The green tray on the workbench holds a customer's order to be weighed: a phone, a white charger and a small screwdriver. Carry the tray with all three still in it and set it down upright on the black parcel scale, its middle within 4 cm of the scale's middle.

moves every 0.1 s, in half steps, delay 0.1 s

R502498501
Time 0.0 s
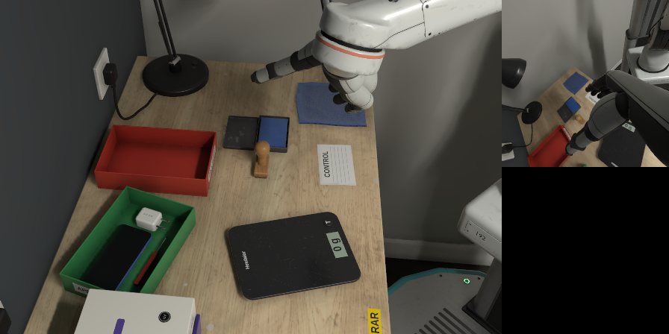C545 R524660459445567550582534546136t521485675i530648677m506649678r482650673l460647646e630596439

R499500502498496499500t500506501i500494501m500494500r500494500l500496502
R494502500493490496500t500511501i500489501m500488500r500488500l500492504
R488506498487480494500t500511501i500488501m500488500r500488500
R481508497481470492500t500512500i500489500m500488500r500488500
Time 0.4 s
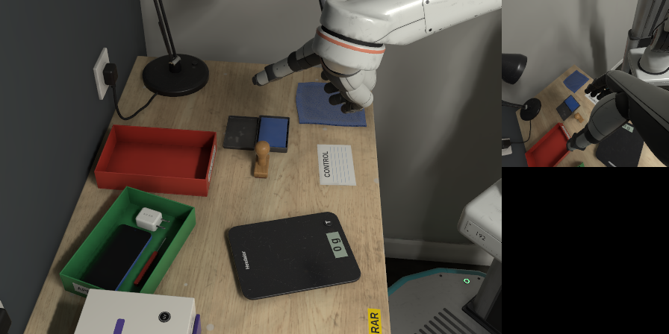C545 R522661459444570545581534549125t521493677i530639678m506640678r482640673l460641649e630596439

R477510496478464489500t500512500i500489500m500488500r500488500l501497502
R474512497476460491500t500512500i500490500m500488500r500488500l501496502
R470514496477458494500t500512500i500489500m500488500r500488500
R469516497478458495500t500511500i500489500m500488500r500488500l500494503
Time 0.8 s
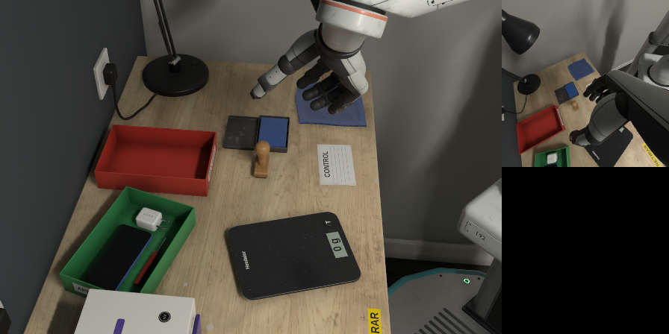C545 R516664456441579517568538563095t521508677i530625678m506625678r482625673l461636651e634595442

R465518495478458498500t500510500i500489500m500488500r500488500l500492503
R461518493480456502500t500510500i500489500m500489500r500489500l500491503
R458518494483456504500t500509500i500495500m500495500r500495500l500490501
R455518491484456507500t500502500i500495500m500496500r500497500l499492500
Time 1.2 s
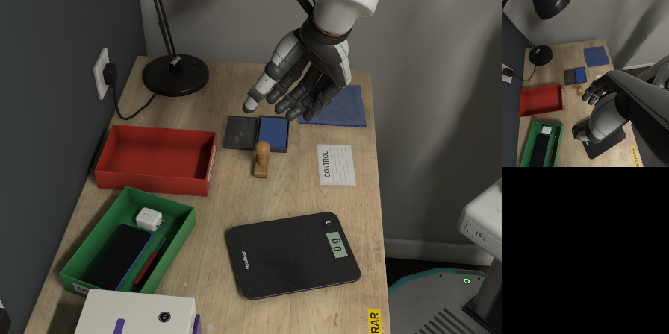C545 R508669453442580486546547575067t521521677i530611678m506610678r482610673l462623656e636595443

R452520489484454510500t500502500l499494499
R449522489488456514500t500502500i500497500l500492499
R446524486491458516500t501514498i500492499m500496499
R445526485493458520500t500502500i500498500m500499500l500498500
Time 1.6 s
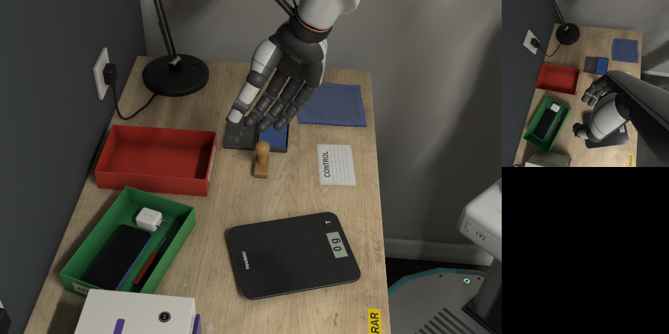C545 R497674449446573459516557580060t521525677i530607678m506607678r482609673l461613655e634595445

R442524482496458523500t500498500i500502500m500501500l500499500
R439526483499462526500
R437526479504464529500l500499500
R437528476507466532500
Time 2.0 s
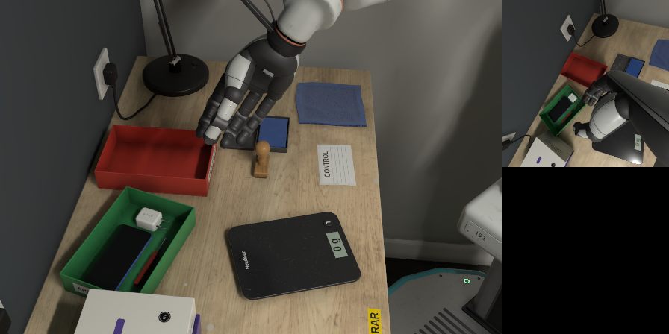C545 R483679444450564441481559579059t522526676i530607678m506607678r482609673l461611655e627597446

R439526473514470533500
R442526470519474534500
R447526466523478535500
R452528467527484533500
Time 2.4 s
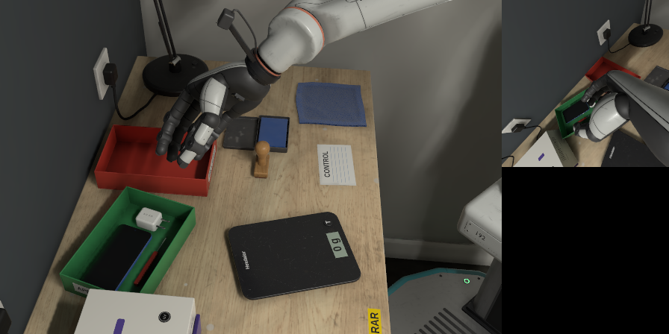C545 R470685437451559436451542576060t522526676i530607678m506608678r482609673l461611655e618599447

R456528463530486533500
R460528461531486534500
R466528463530486533500
R471530466531486531500
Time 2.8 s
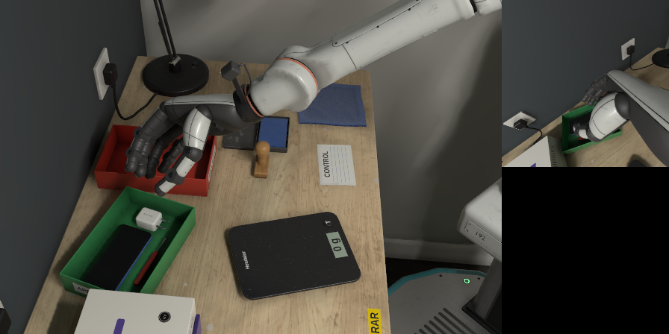C545 R459691430444561443434510575060t522526676i530607678m506608678r482609673l461611655e611602444

R476528464531488531500
R483528465534490531500
R491526464537494528500
R497524466539498525500
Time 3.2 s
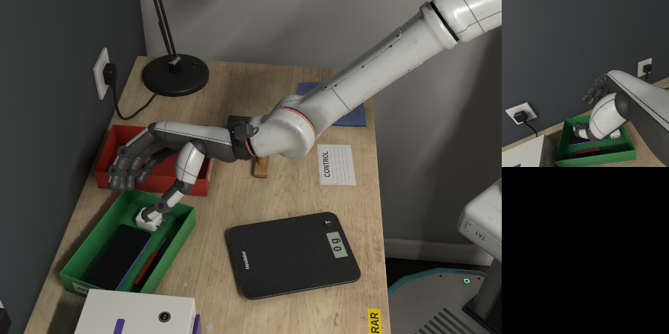C545 R453697423436561453429476566060t522526676i530607678m506608678r482609673l461611655e602607441

R503522469542502522500
R509522471543506518500
R516520472544508513500
R521518475543508510500
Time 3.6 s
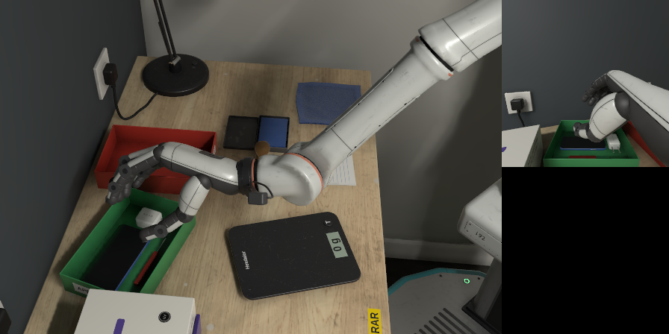C545 R453702418426563475436446555060t522526676i530607678m506608678r482609673l461611655e597611435

R525518477543508508500
R529518478545510506500
R533516483544512503500
R534514487541512501500
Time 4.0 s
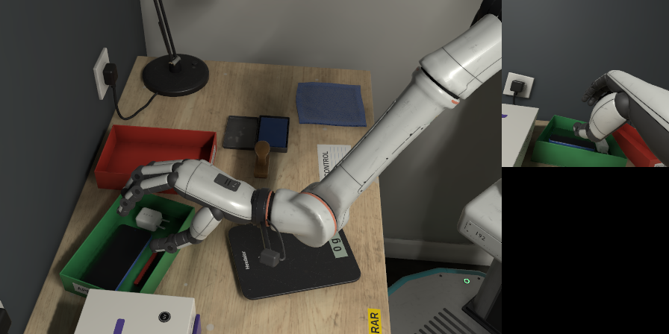C545 R459705415422562502443427538060t522526676i530607678m506608678r482609673l461611655e595614428

R530512489535510498500
R528510492528508498500
R522506495523506498500
R515504497514504499500
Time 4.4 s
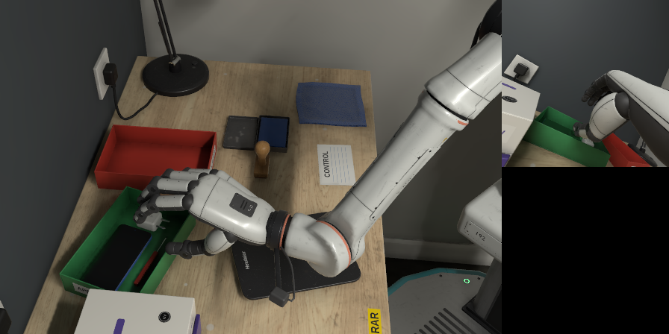C545 R465707414423560523445420523060t522526676i530607678m506608678r482609673l461611655e594616422

R508504499508504499500
hold
R501498498
hold
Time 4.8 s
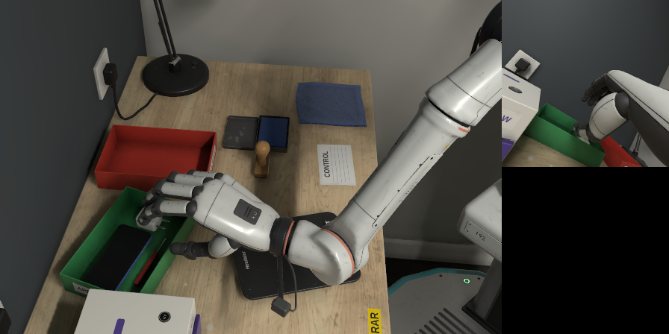C545 R466708414424559528445419520060t522526676i530607678m506608678r482609673l461611655e594617421

hold
hold
hold
R504496501
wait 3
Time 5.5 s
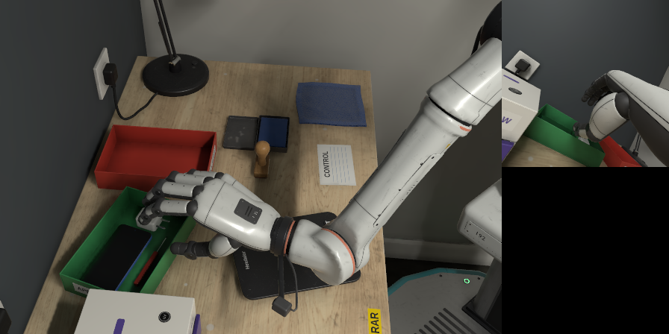C545 R466708414424559528445419520060t522526676i530607678m506608678r482609673l461611655e594616421

R500510500t500503500i500496500m500497500r500496500l500497500
R500522497t500505500i500494500m500495500r500495500l500495500
R500542497498500499500r500495500
R498554499t500504500i500494500m500495500r500495500l500495500
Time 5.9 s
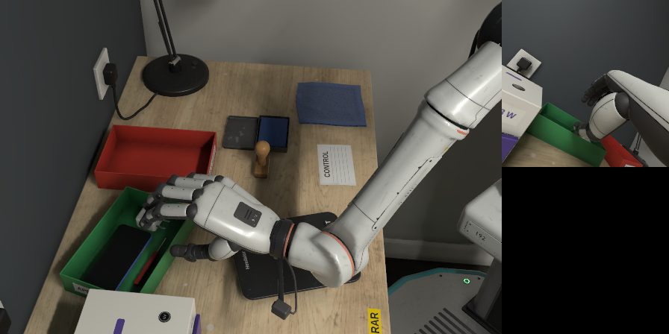C545 R466710414424559528445419520054t522528676i530604678m506605678r482605673l461608655e593618420

R497560500500500497500t500503500i500494500m500495500r500495500l500495500
R496554502t500503500i500494500m500495500r500495500l500495500
R495544503t500503500i500494500m500495500r500495500l500495500
R495538503t499504500i500494500m500495500r500495500l500495500
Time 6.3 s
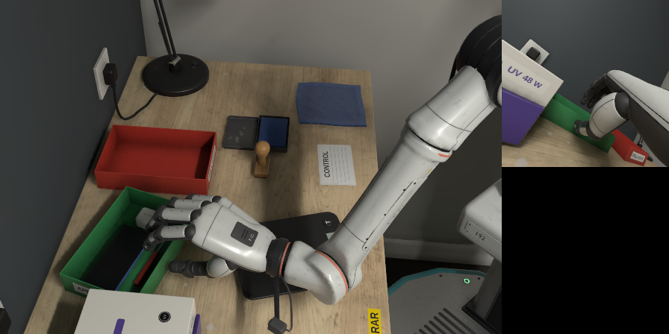C545 R465723414425560528443420520043t522533676i530596678m506599678r482599673l461602655e587625417

R497524503i500494500m500495500r500495500l500495500
R499512502t500504500i500494500m500495500r500495500l500495500
Rt500503500i500494500m500495500r500495500l500495500
R502502501t500502501i500494500m500495500r500495500l500495500
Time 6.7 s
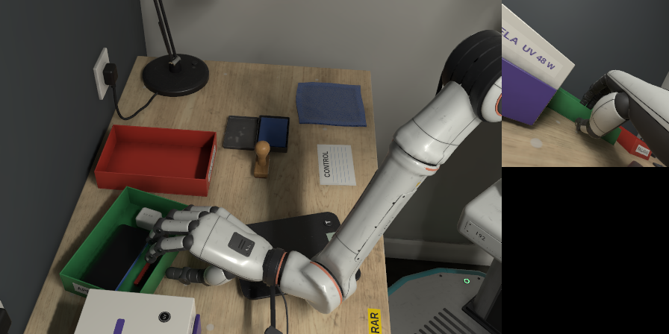C545 R464729414425560527443420521030t521539676i530589678m506592678r482593673l461596655e583629416

Rt500503501i500494500m500495500r500495500l500494500
Rt500503500i500494499m500495500r500495500l500494500
Rt500505500i500496500m500495500r500495500l500494500
Rt499500500i500499500m500495500r500495500l501494500
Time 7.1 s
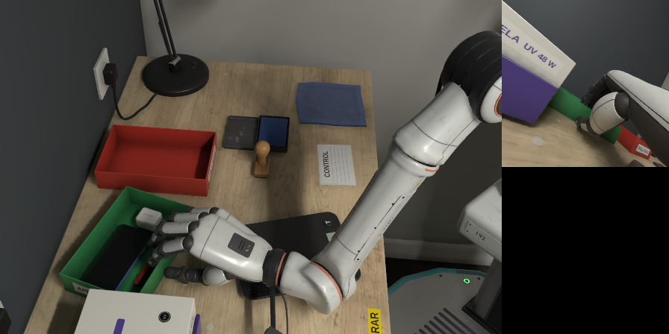C545 R464729414425560527443420521020t522542677i530582679m506586678r482586673l460588655e583630416

Rm500495500r500495500l501494500
Rt500499500i500499499m500495500r500495500l500499500
Rm500495500r500494500
R502500501m500495500r500500499
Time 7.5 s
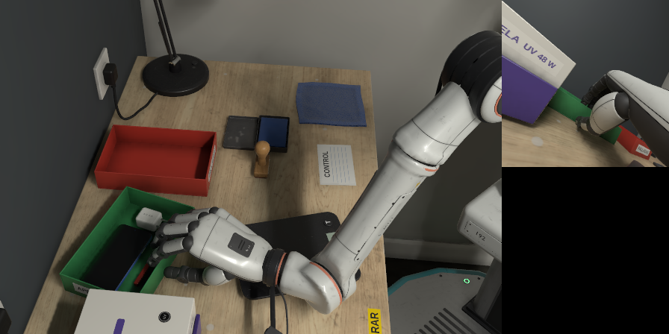C545 R464729414425560527443420520017t521542677i530582679m506579678r482580673l461583656e583629416

Rt500505499i500497499m500500499r500498499l501499500
Rt500511498i500494499m500500499r500497499
Rt501516496i499491497m500499498r500498499l500498499
Rt501517495i499491497m500496498r501496499
Rt501517495i499489496m500495498l500498499
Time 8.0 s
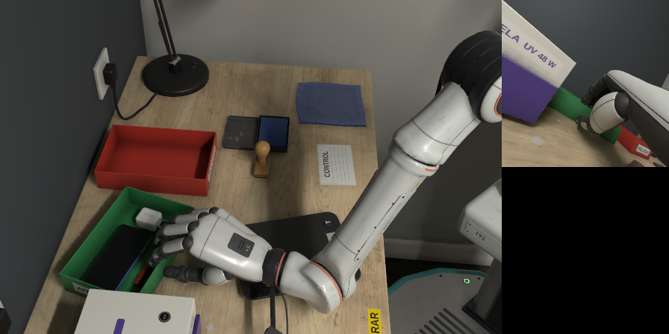C545 R464729414425561527443420520013t522545677i530581678m506577677r482579673l461584655e583629416

R502494501i500490497
R502488501m500496499r500496498
R502480501
R500468500
